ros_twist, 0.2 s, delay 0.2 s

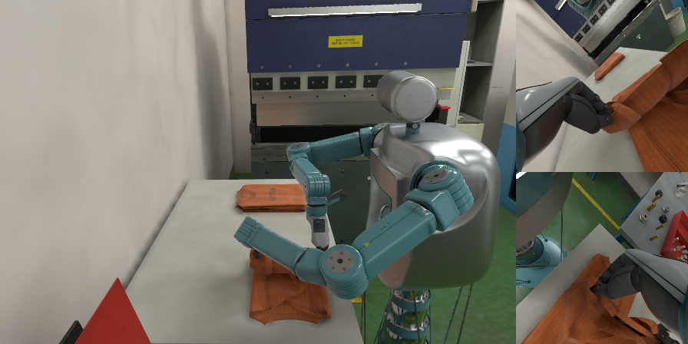R 306 18 158, -2 -42 -91, 3 91 -42, 0, tips 14 41 125, 17 56 125, 4 54 125. L 505 17 159, 1 -28 -96, -3 96 -28, 0, tips 16 -35 124, 22 -46 124, 7 -47 125. Base. Camera 457 1056 811, 3 -94 -34, -100 -3 -3

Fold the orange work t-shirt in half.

right_twist: {linear: {x: 0.002, y: 0.079, z: -0.088}, angular: {x: -0.05, y: -0.02, z: 0.00}}
right_gripper: {position: 0.000}
right_thumb: {thumb_x: 0.000, thumb_y: 0.000, thumb_z: 0.000}
right_index: {index_x: 0.000, index_y: 0.000, index_z: 0.000}
right_middle: {middle_x: 0.000, middle_y: 0.000, middle_z: 0.000}
left_twist: {linear: {x: 0.005, y: 0.076, z: -0.089}, angular: {x: -0.04, y: -0.03, z: 0.01}}
left_gripper: {position: 0.000}
left_thumb: {thumb_x: 0.000, thumb_y: 0.000, thumb_z: 0.000}
left_index: {index_x: 0.000, index_y: 0.000, index_z: 0.000}
left_middle: {middle_x: 0.000, middle_y: 0.000, middle_z: 0.000}
cmd_vel: {linear: {x: 0.000, y: 0.000}, angular: {z: 0.00}}
